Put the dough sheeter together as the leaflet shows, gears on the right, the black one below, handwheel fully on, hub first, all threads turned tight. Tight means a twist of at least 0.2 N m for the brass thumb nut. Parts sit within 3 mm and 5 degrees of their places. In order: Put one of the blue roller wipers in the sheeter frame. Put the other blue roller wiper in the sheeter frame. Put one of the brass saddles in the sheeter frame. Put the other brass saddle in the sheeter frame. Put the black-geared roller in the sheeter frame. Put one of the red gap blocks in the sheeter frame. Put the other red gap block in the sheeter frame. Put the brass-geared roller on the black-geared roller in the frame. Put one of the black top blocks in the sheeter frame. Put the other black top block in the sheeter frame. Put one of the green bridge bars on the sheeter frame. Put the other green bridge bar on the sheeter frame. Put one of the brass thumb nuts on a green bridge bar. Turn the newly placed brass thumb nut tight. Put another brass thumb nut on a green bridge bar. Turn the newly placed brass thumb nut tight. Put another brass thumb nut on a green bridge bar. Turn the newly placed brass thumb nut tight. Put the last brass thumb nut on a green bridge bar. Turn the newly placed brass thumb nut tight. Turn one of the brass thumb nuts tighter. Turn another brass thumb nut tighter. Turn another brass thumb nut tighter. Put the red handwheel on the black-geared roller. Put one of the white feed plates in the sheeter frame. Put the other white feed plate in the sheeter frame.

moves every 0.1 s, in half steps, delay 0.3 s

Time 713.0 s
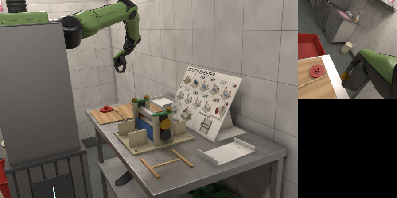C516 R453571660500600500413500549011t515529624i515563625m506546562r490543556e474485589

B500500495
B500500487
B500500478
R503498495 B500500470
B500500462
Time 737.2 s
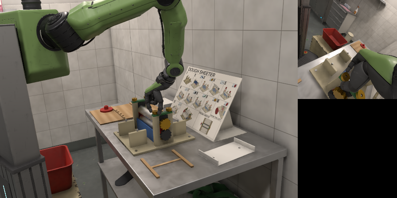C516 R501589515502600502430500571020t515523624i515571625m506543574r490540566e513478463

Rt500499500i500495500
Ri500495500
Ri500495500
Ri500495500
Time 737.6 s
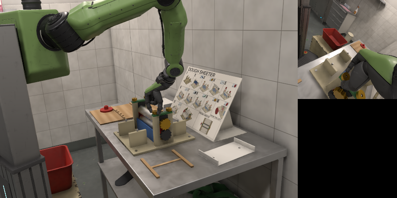C516 R501589515502600502430500571015t515525624i515567625m506543574r490540566e513478463

Rt500503500i500496499
Rt500509498i501492497m500500498r500500498
Rm500500497r500500497
Ri501492498m500500497
Rm500500497r500500497
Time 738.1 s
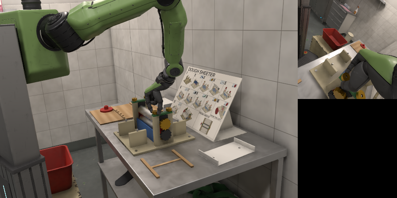C516 R501589515502600502430500571013t515525624i515562625m506544574r490540565e513478463

Rt501507499m500500497r500500497
Rm500500497
Rm500500497r500501497
hold
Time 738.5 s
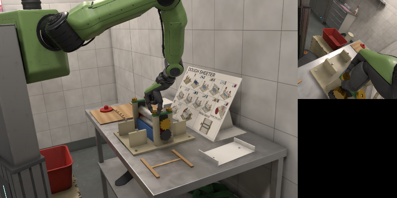C516 R501589515502600502430500571012t515526624i515562625m506544571r490540562e513478463

Rm500500497r500501498
hold
Rm500500497r500501498
hold
hold
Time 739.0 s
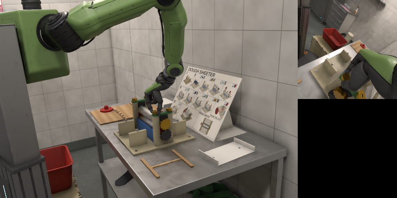C516 R501589515502600502430500571012t515526624i515562626m507544567r490541558e513478463

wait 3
Rt502516496i503484495m500500501r500500501
Rt500502499i500499499m500500502
Rt500495500i500505500m500500503r500499502
Rt496495500i504504500m500500503r500499502
Rt490499500i510501500r500499503
Rt485504500i513496500m500500502
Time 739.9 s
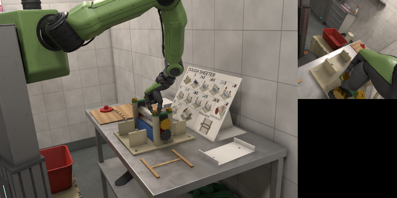C516 R501589515502600502430500571013t515526624i516563625m507544565r490542557e513478463

Rt487507500i512493500r500500502
Rt495509500i505492499m500500502
Rt505513500i496488498r500500501
Rt512516498i491483495
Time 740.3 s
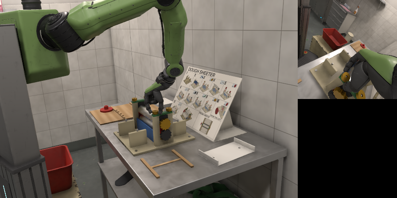C516 R501589515502600502430500571016t505524624i525564626m507544568r490541560e513478463

Rt515510499r500500501
Ri493488495m500500501
Rt515510498i493488494
hold
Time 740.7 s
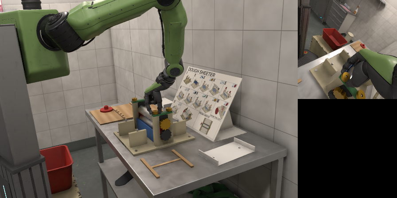C516 R501589515502600502430500571001t501533624i528555625m507544570r490541562e513478463

R499500496t514513496i493487493
Rt514514495
Rt515514495i494486493
Rt515516495
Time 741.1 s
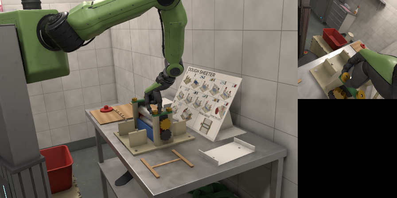C516 R501589515502600502430500571004t504531624i526556625m507544571r490541562e513478463

Ri497484494r500500501
Rt508497500i495502500
Rt508495500i497505500
Rt507494500i499506500
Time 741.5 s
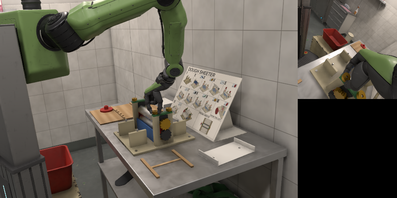C516 R501589515501600502429500571008t507529624i520559625m507544571r490541562e514478463

Rt501497500i502503500
Rt493499500i507501500
Rt487503500i512497500
Rt486507500i514493500
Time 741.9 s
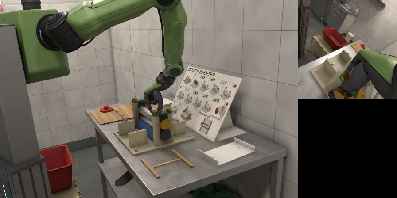C516 R501589515502600502429500571016t514524624i516565625m507544571r490541563e513478463

Rt491508501i508492500
Rt501511500i500489498
Rt510515499i492485496
Rt514517497i491483494
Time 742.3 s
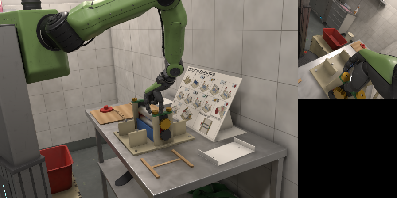C516 R501589515502600502430500571012t500526624i530562626m507544571r490541563e513478463

Rt515510499i493487495
Ri493487494
Rt514511498i492487494
Rt515512496i492487493
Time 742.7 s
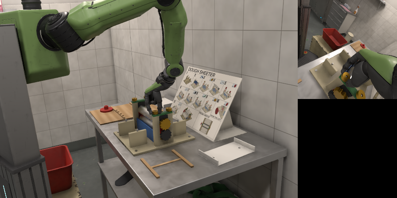C516 R501589515502600502430500571002t502533625i529555626m507544571r490541563e513478463

Ri492486493
Rt515514495i493486493
Rt515515495
Rt515516495i497485494
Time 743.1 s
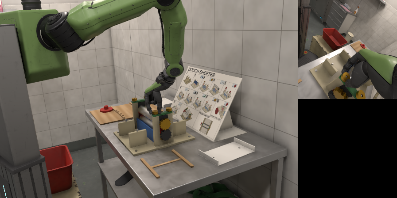C516 R501589515502600502430500571005t505531624i525557625m507544571r490541563e513478463

hold
Rt509496501i496504500
Rt509493501i498507500
hold
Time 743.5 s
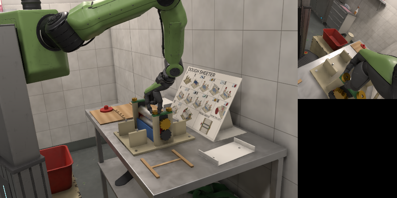C516 R501589515501600502429500571008t506529623i519559625m507544571r490541563e514478463

Rt498497500i505502500
Rt489501500i510498500
Rt485506500i514494500
Rt488508500i511493500
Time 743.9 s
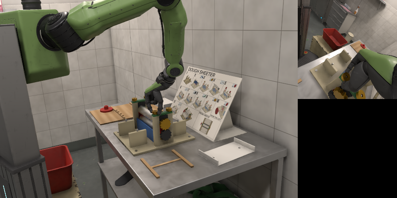C516 R501589515502600502429500571017t514523624i516565625m507544571r490541563e513478463

Rt497510500i503491499
Rt507514499i495487497
Rt513516497i491483494
Rt515510499i492487495
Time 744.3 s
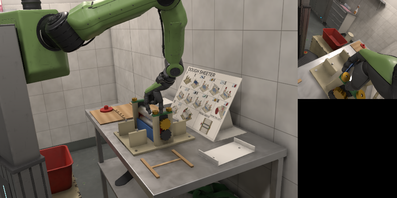C516 R501589515502600502430500571009t499528625i531560626m507544571r490541563e513478463

hold
Rt514511498
Rt514512497i493487494
Rt515513496i493486493
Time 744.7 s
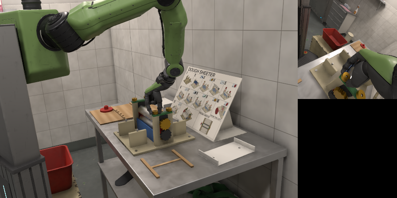C516 R501589515501600502430500571003t503532625i528556625m507544571r490541563e513478463

Rt515514495
Rt515515495i495485493
Rt515516495
hold
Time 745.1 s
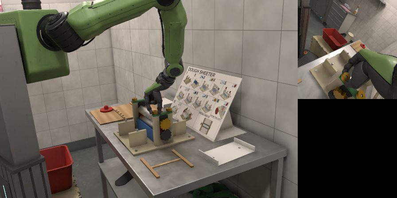C516 R501589515501600502430500571006t505530624i523558626m507544571r490541563e513478463

Rt509497501i497502500
Rt509494501i497505500
Rt508493500i498506500
Rt501496500i503503500
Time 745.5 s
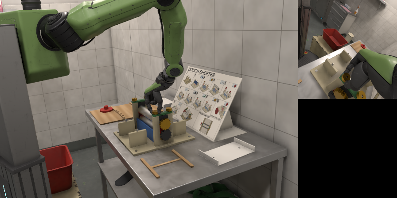C516 R501589515501600502429500571008t506529624i518560625m507544571r490541563e513478463

Rt492500500i509500500
Rt486505500i513496500
Rt486508500i513493500
Rt493509500i507492500
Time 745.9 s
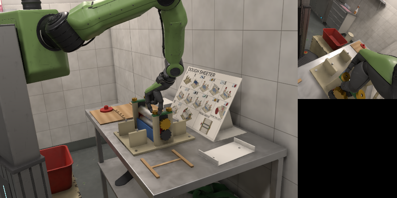C516 R501589515502600502430500571018t514522624i516566626m507544571r490541563e513478463

Rt503512500i498489498
Rt511515499i491484495
Rt513515497i490483493
Rt515510499i493487495
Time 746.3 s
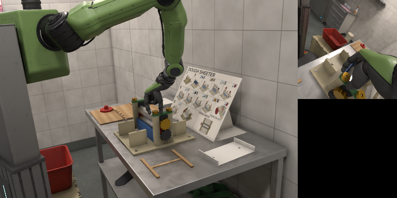C516 R501589515502600502430500571006t499530624i531558626m507544571r490541563e513478463

Rt515510498i493487494
Rt515511498
Rt515512496i493486493
Rt515513496i494486493
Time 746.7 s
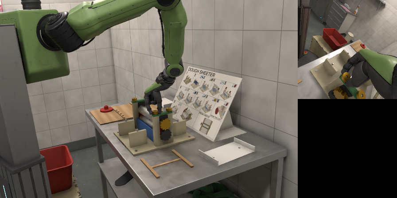C516 R501589515502600502430500571003t502532625i528556626m507544571r490541563e513478463

Rt515514495i494486493
Rt515515495
Rt515516495
Ri498484494
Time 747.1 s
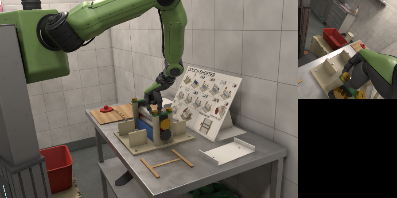C516 R501589515501600502430500571006t505530624i524558626m507544571r490541563e513478463

Rt509495501i496504500
Rt508492501i496507500
Rt506494501i499506500
Rt496498500i505502500
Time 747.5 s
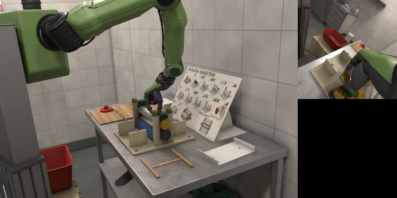C516 R501589515501600502429500571008t506529623i518560625m507544571r490541563e513478463

Rt489502500i512498500
Rt486507500i514494500
Rt490508500i510492500
Rt499510500i502490499
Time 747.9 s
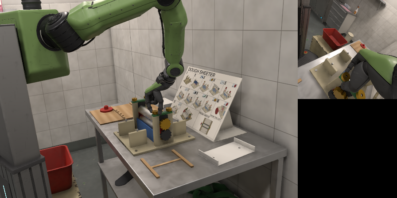C516 R501589515502600502430500571018t511522624i519566626m507544571r490541563e513478463

Rt509514499i494486496
Rt513516498i490483494
Rt514510499i492487495
Rt514510498
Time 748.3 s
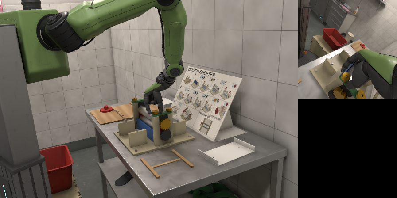C516 R501589515502600502430500571006t499530625i531558626m507544571r490541563e513478463

hold
Rt514512497i493487494
Rt514513496i492486493
Rt515514495i493486493
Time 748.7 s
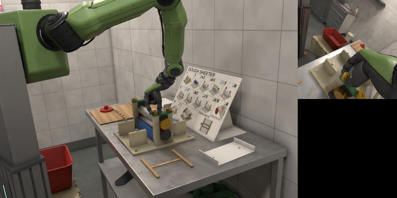C516 R501589515502600502430500571004t504531625i528556626m507544571r490541563e513478463

Rt515515495i495485493
Rt515516495
hold
Rt509497501i497503500
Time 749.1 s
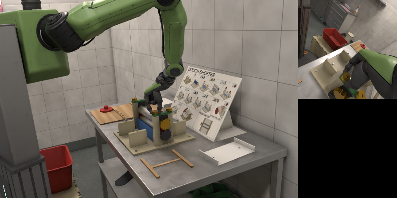C516 R501589515501600502429500571007t505530624i521558626m507544571r490541563e513478463

Rt509494501i498506500
Rt508494500i499506500
Rt499497500i503503500
Rt490500500i509499500
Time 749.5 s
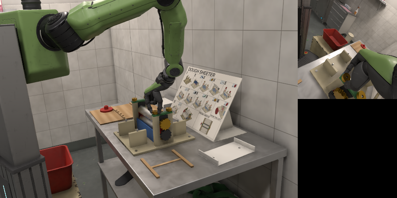C516 R501589515501600502429500571012t509526624i516562626m507544571r490541563e513478463

Rt486505500i514495500
Rt487508500i512493500
Rt495509500i505492499
Rt505512499i496488497
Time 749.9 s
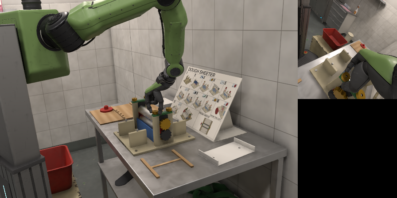C516 R501589515502600502430500571018t510522624i520566626m507544571r490541563e513478463

Rt512516498i491483495
Rt515510499
Rt515510499i493487495
Rt514511498i493487494
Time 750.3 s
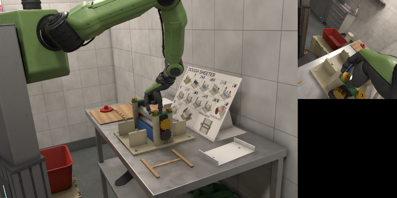C516 R501589515502600502430500571003t500532624i530556625m507544571r490541563e513478463

Rt514512497
Rt514513496i493486493
Rt515514496i493486493
Rt515515495
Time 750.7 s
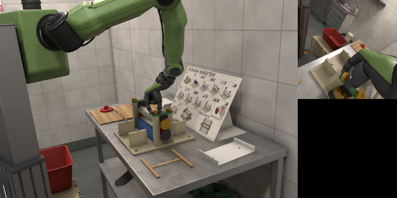C516 R501589515502600502430500571004t504531625i527556626m507544571r490541563e513478463

Ri496485493
Rt515516495i497484494
Rt509497501i495503500
Rt509495501i497505500
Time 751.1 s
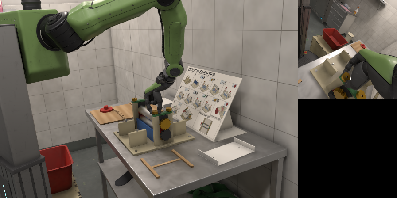C516 R501589515501600502429500571007t505530624i521559626m507544571r490541563e513478463

Rt508493501i499506500
Rt502496500i502503500
Rt493499500i507501500
Rt487504500i512497500
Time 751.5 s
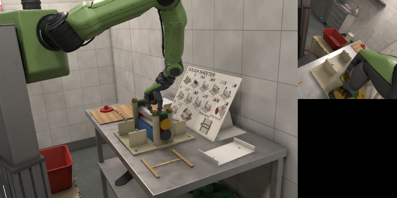C516 R501589515502600502429500571013t511525624i516563626m507544571r490541563e513478463

Rt486507500i514493500
Rt492508500i509492500
Rt501511499i500489498
Rt510515498i492485495
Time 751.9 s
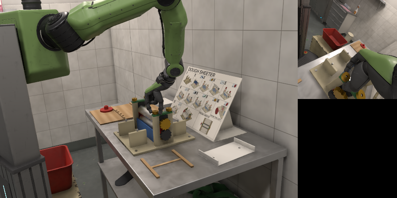C516 R501589515502600502430500571015t504524625i526564626m507544571r490541563e513478463

Rt513516497i490483493
Rt515510499i492487495
hold
Rt514511498
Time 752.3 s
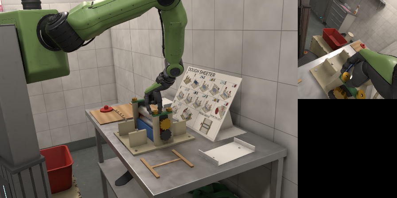C516 R501589515502600502430500571002t501533624i529555625m507544571r490541563e513478463

Rt514512497i493487494
Rt515513496i493486493
Rt515514495i493486493
Rt515515495
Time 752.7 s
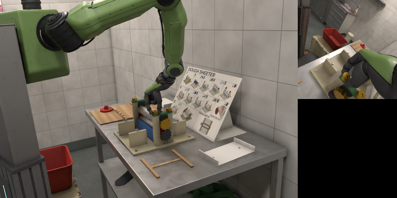C516 R501589515502600502430500571004t504531625i527556626m507544571r490541563e513478463

hold
hold
Rt508496501i497504500
Rt507493501i497507500
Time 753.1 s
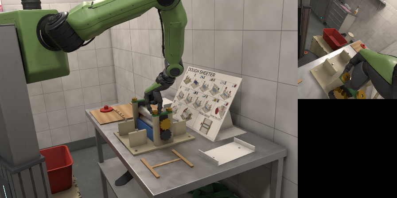C516 R501589515501600502429500571007t506530624i520559626m507544571r490541563e513478463

Rt505493501i498506500
Rt497497500i504502500
Rt491501500i510498500
Rt487506500i512494500
Rt489507500i510493500
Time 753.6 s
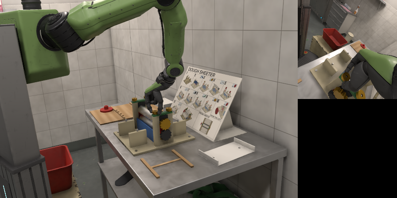C516 R501589515502600502430500571017t512523625i517565626m507544571r490541563e513478463

Rt498510500i503491499
Rt508514499i495487497
Rt513517497i490483494
Rt515510499i492487495
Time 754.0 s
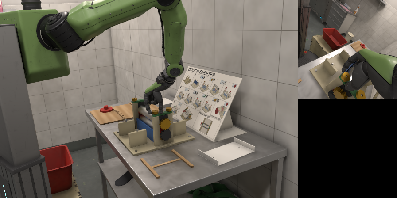C516 R501589515502600502430500571011t499527625i530561626m507544571r490541563e513478463

hold
Rt514510499i494488495
Rt513511498
Rt513512497i494487494
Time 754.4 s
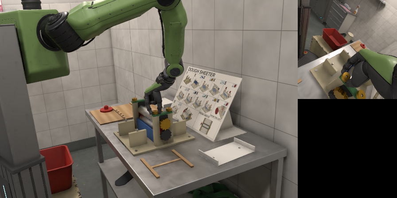C516 R501589514501600502430500571003t503532625i528556626m507544571r490541563e513478463

Ri494487494
Rt513513497
Rt513513497
hold
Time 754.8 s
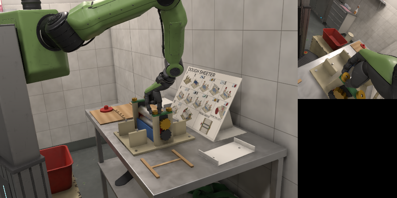C516 R501589515502600502430500571005t504531625i527557626m507544571r490541563e513478463

Rt501498500i499502500
Rt499496500i501504500
Rt498495500i502505500
Rt497497500i503503500
Rt496500500i504500500
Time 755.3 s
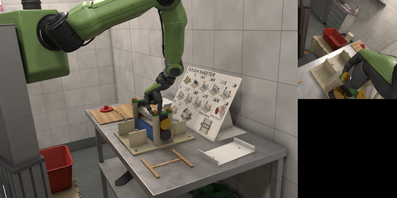C516 R501589515502600502430500571009t505528624i524560626m507544571r490541563e513478463

Rt495503500i505497500
Rt495504500i504496500
Rt499505500i501495499
Rt506509500i496490498
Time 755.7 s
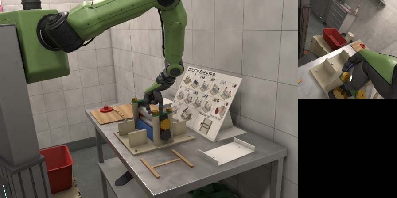C516 R501589515502600502430500571012t501526624i529562626m507544571r490541563e513478463

Rt512515498i491485495
Rt514516497i491484494
Rt515510499i493487495
Ri494488495
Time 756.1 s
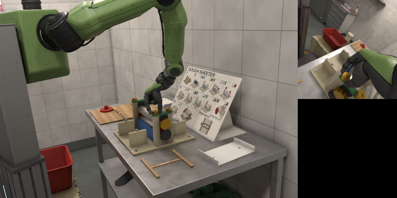C516 R501589515502600502430500571002t500533624i530555625m507544571r490541563e513478463

Rt514510499
hold
hold
hold
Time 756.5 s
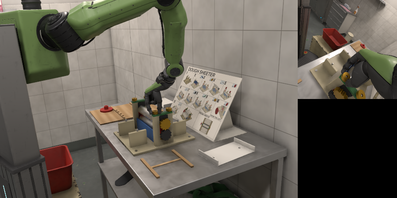C516 R501589515501600502430500571003t503532625i528556626m507544571r490541563e513478463

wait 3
Rt507512497i495488495
Rt500503499i500497498
Rt495497500i503503500
Rt497496500i502505500
Rt503493500i497507500
Rt510493500i491507500
